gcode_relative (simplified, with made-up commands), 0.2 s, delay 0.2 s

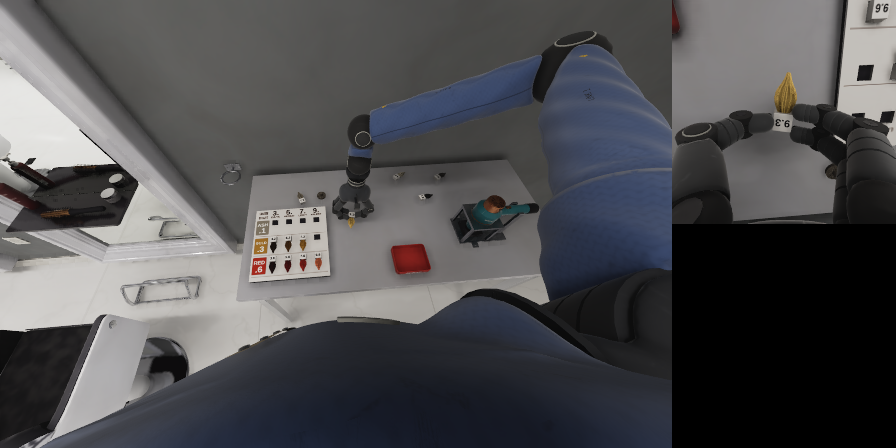R 605 -149 898, -9 6 -99, 18 98 4, 19, tips 0 -23 158, 15 19 160, -15 18 160. Base. Head -9 59. Camera 125 -17 1662, 51 -7 -86, -15 -99 0

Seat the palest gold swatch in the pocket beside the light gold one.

G91 G1 X-14.4 Y49.2 Z-8.0 A0.2 B-0.1 C3.6 S4.5
